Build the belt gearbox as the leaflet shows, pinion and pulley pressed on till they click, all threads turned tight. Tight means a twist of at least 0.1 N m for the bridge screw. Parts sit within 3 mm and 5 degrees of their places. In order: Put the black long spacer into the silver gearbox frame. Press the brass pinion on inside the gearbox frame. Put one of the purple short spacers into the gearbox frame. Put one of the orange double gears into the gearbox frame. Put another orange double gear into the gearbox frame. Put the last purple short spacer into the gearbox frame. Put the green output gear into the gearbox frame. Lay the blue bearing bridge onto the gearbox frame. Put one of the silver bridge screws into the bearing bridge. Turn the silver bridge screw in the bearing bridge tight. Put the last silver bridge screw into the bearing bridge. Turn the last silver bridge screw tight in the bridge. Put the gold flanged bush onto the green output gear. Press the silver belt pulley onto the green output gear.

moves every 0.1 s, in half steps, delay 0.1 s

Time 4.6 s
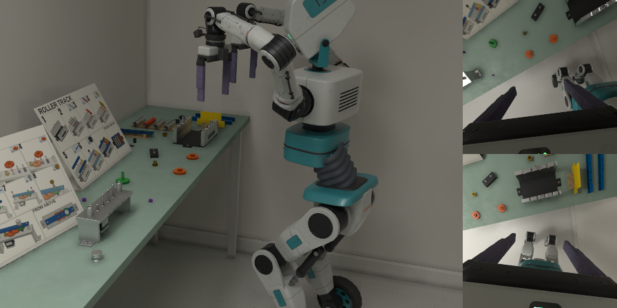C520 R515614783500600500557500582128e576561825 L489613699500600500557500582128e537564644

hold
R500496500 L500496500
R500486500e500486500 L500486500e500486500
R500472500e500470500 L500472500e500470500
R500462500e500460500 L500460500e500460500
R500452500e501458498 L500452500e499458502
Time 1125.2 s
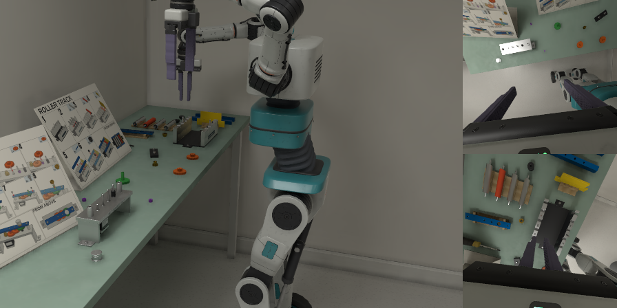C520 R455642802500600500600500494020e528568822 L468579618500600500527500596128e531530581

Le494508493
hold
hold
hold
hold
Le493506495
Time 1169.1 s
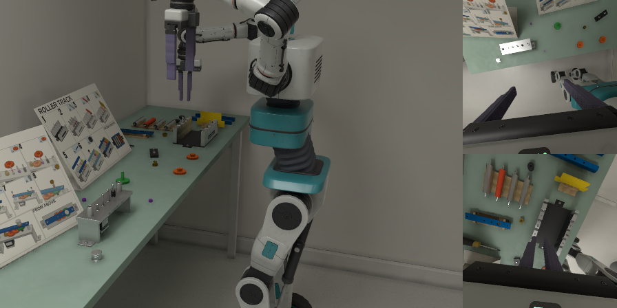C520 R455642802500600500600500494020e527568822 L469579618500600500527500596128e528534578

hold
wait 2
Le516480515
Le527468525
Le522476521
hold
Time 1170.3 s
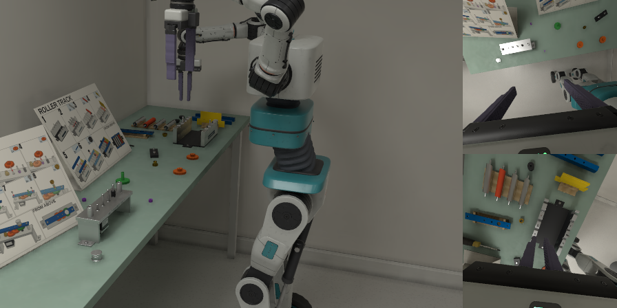C520 R455642802500600500600500494020e527568822 L469579618500600500527500596128e532529582

hold
hold
hold
Le493506495
hold
Le492508493
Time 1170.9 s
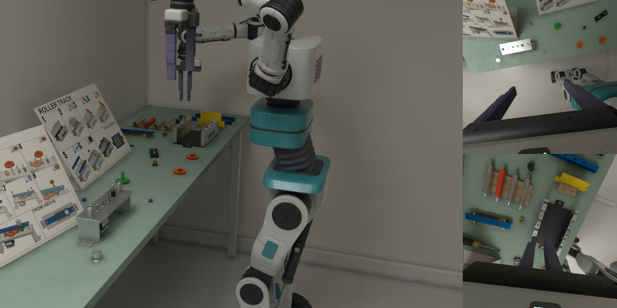C520 R455642802500600500600500494020e527568822 L469579618500600500527500596128e531530580

hold
hold
hold
hold
Le494508493
hold
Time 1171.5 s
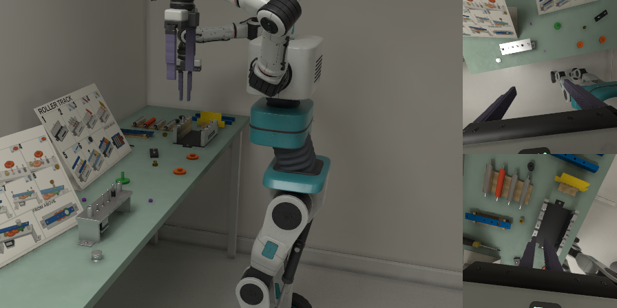C520 R455642802500600500600500494020e527568822 L469579618500600500527500596128e530532579

hold
hold
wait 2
Le495506496
hold
hold
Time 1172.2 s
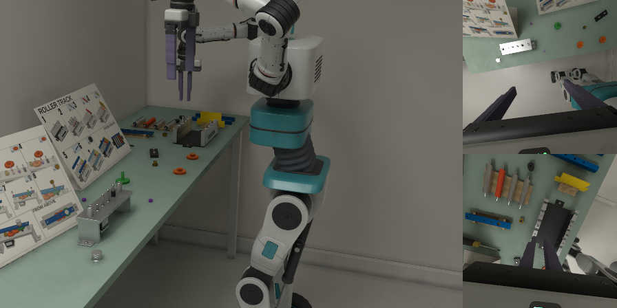C520 R455642802500600500600500494020e527568822 L469579618500600500527500596128e529533578

hold
hold
hold
Le493506495
hold
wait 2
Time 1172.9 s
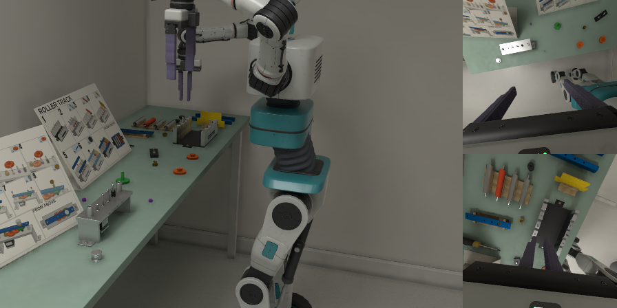C520 R455642802500600500600500494020e528568822 L468578618500600500527500596128e528534577

hold
hold
Le516482515
Le527468525
Le522474521
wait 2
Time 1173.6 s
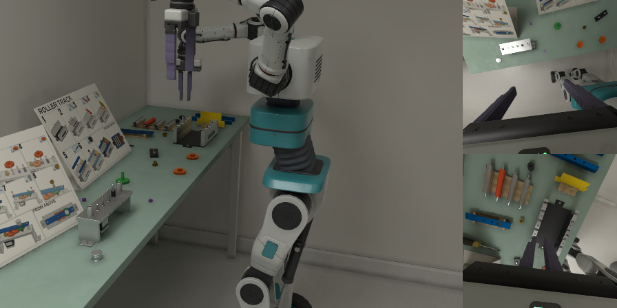C520 R455642802500600500600500494020e527568822 L469578618500600500527500596128e532529581

hold
hold
Le494508493
hold
hold
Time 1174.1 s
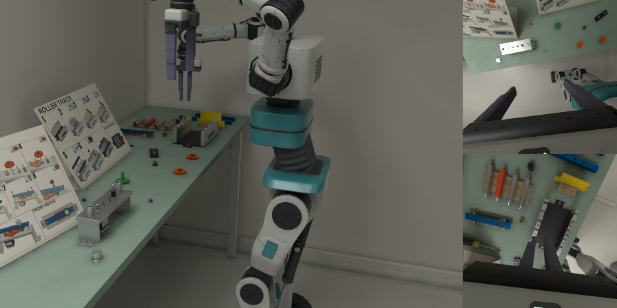C520 R455643802500600500600500494020e527568822 L469578618500600500527500596128e531530581

hold
hold
hold
Le494508493
hold
hold
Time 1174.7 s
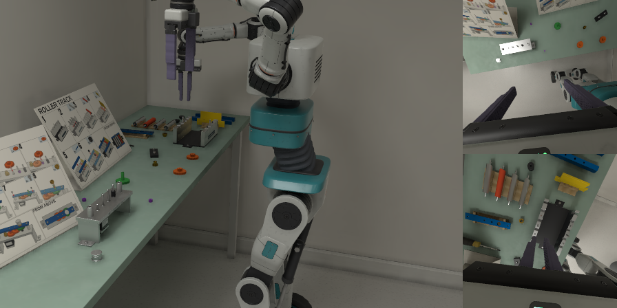C520 R455642802500600500600500494020e527568822 L469579618500600500527500596128e531531580

hold
hold
Le493506495
hold
hold
Le495504496
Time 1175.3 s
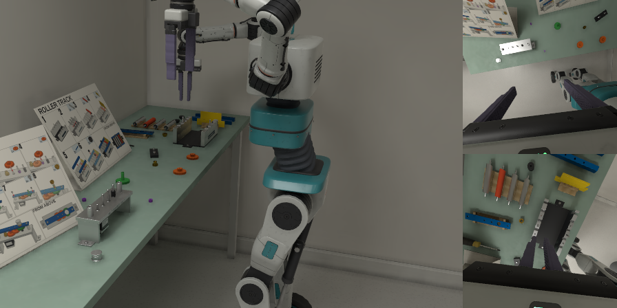C520 R455642802500600500600500494020e528568822 L468579617500600500527500596128e530532579

hold
hold
hold
hold
hold
Le493508495
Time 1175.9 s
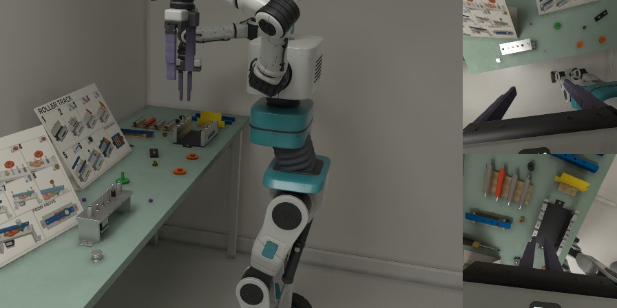C520 R455642802500600500600500494020e527568822 L468579618500600500527500596128e529533578

hold
hold
hold
hold
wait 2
Le493506495
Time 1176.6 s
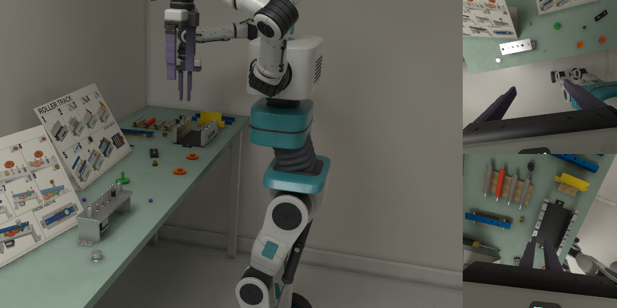C520 R455642802500600500600500494020e528568822 L468579618500600500527500596128e528534578

hold
hold
hold
hold
Le505494504
Le516480515
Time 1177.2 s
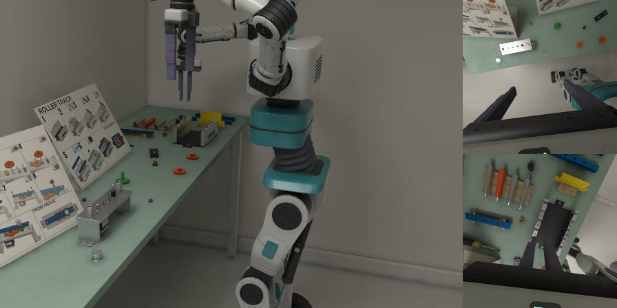C520 R455642802500600500600500494020e527568822 L468579618500600500527500596128e528534577

Le525472525
Le522476521
hold
hold
hold
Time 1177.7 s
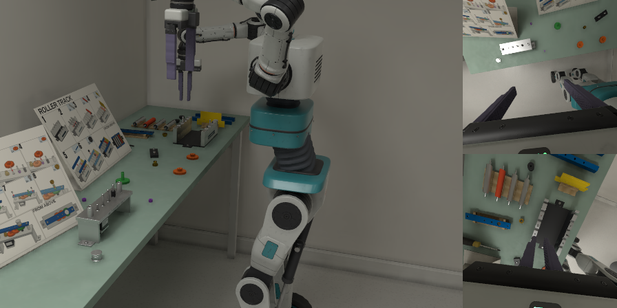C520 R455642802500600500600500494020e527568822 L469578618500600500527500596128e532529581

hold
hold
hold
Le495506496
hold
hold
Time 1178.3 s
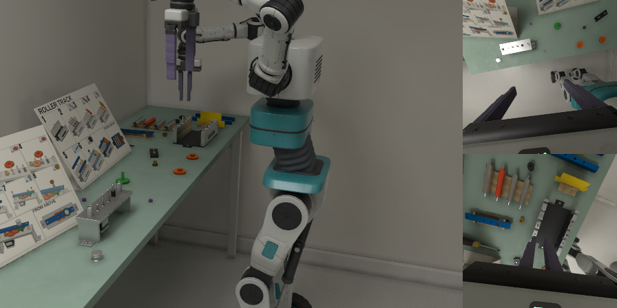C520 R455643802500600500600500494020e527568822 L468579618500600500527500596128e532530581

hold
hold
Le496506494
hold
Le494508493
hold
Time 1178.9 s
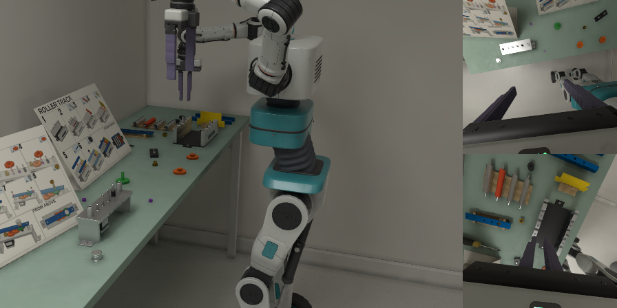C520 R455642802500600500600500494020e528568822 L469579617500600500527500596128e531531580

hold
hold
hold
Le495504496
hold
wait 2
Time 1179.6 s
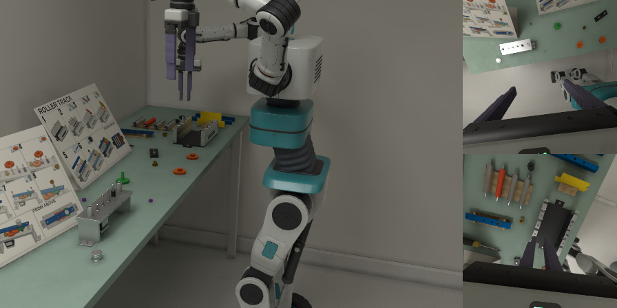C520 R455642802500600500600500494020e528568822 L468579618500600500527500596128e530532579

hold
Le493506495
hold
hold
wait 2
Le493508495
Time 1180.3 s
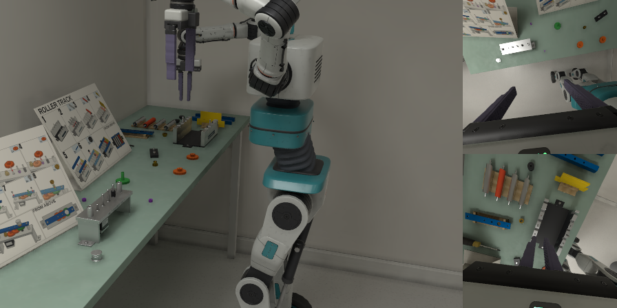C520 R455642802500600500600500494020e527568822 L469579618500600500527500596128e529533578

hold
hold
hold
hold
hold
Le513484511
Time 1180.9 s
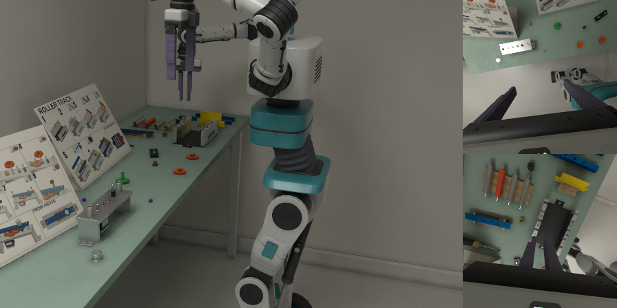C520 R455642802500600500600500494020e528568822 L469579618500600500527500596128e528534578

Le524472522
Le524474522
hold
hold
hold
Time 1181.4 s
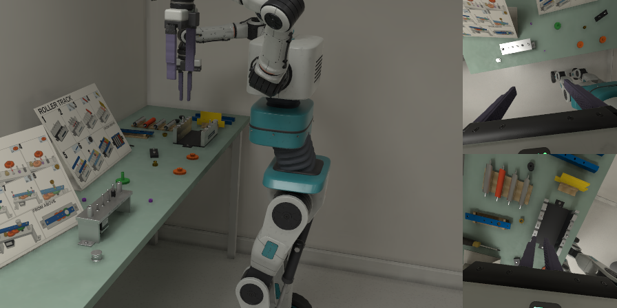C520 R455642802500600500600500494020e527568822 L469578618500600500527500596128e532529581

hold
hold
Le494508493
hold
hold
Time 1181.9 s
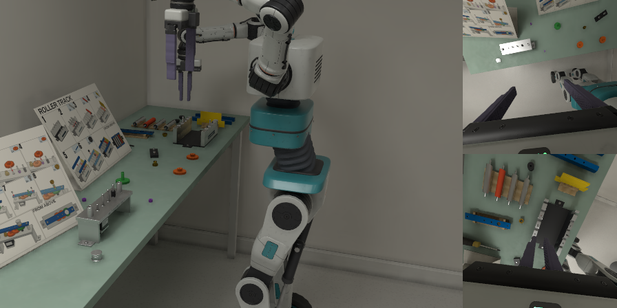C520 R455643802500600500600500494020e527568822 L468579618500600500527500596128e531530581

hold
hold
hold
Le494508493
hold
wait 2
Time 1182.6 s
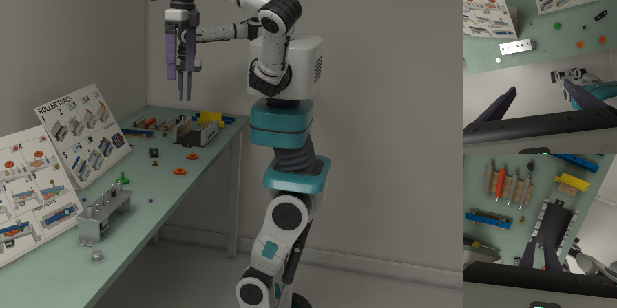C520 R455642802500600500600500494020e528568822 L469579618500600500527500596128e530531580

hold
Le495504496
hold
Le494508493
hold
hold
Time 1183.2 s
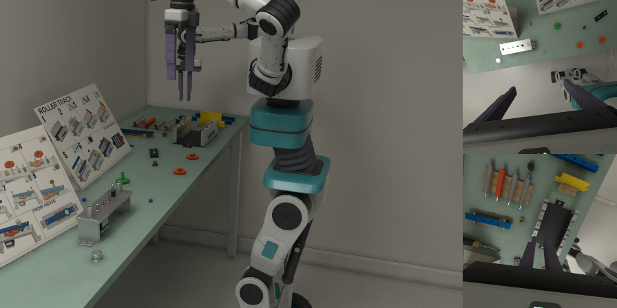C520 R455642802500600500600500494020e527568822 L468579618500600500527500596128e529532579

hold
hold
Le493506495
hold
hold
hold
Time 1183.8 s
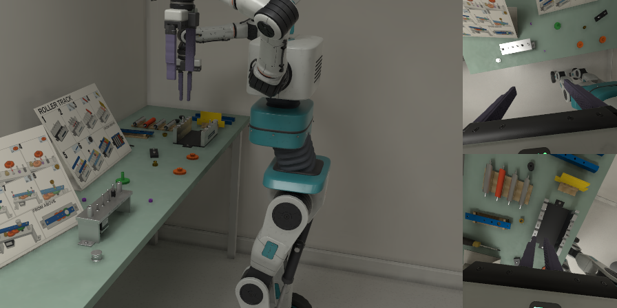C520 R455642802500600500600500494020e528568822 L469579618500600500527500596128e528533578

hold
hold
Le493506495
hold
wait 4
Le513484511
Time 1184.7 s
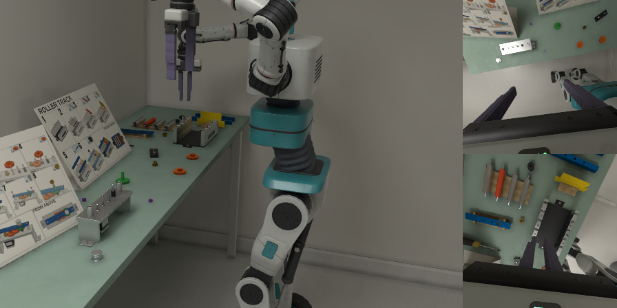C520 R455642802500600500600500494020e527568822 L468579618500600500527500596128e528534577

Le525470525
Le525472525
hold
hold
hold
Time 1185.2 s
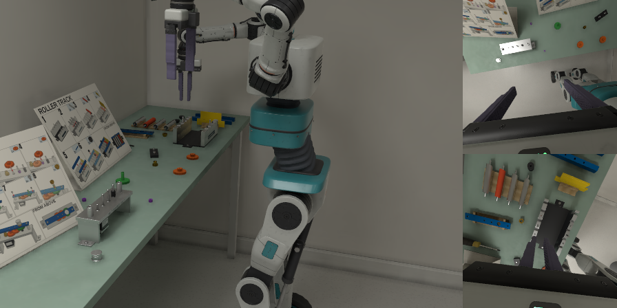C520 R455642802500600500600500494020e527568822 L469579618500600500527500596128e532529581

hold
hold
Le494508493
hold
hold
hold
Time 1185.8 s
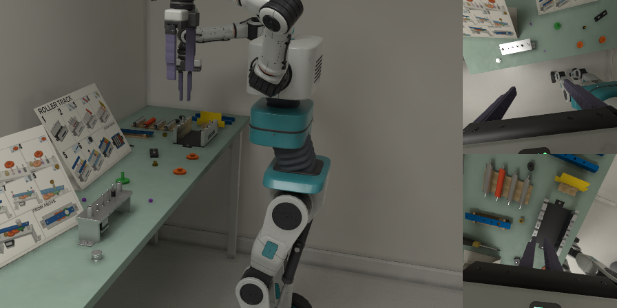C520 R455642802500600500600500494020e528568822 L468579618500600500527500596128e531530580

hold
hold
Le494506493
hold
hold
hold
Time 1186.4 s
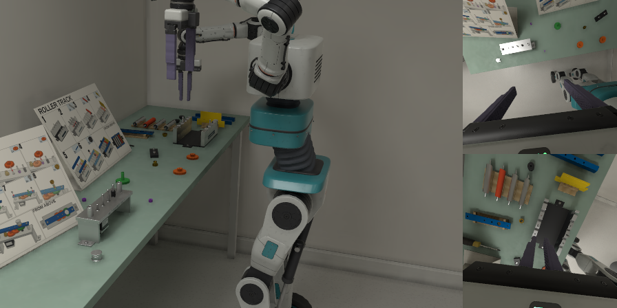C520 R455642802500600500600500494020e527568822 L469579617500600500527500596128e530531580

hold
Le495506496
hold
Le493508495
hold
hold
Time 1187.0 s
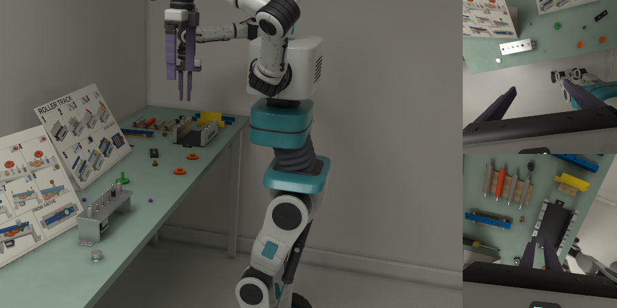C520 R455643802500600500600500494020e528568822 L468579618500600500527500596128e529532579

hold
hold
hold
Le495504496
hold
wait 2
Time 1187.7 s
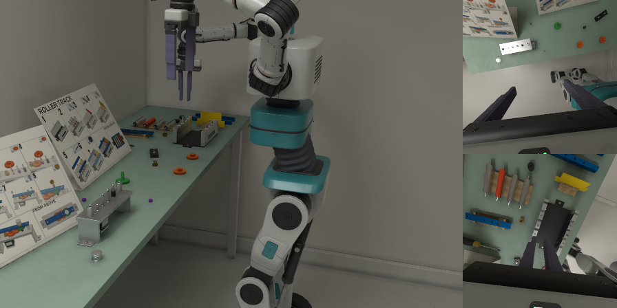C520 R455642802500600500600500494020e528568822 L469579618500600500527500596128e529533578

hold
Le495504496
hold
hold
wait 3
Le516482515
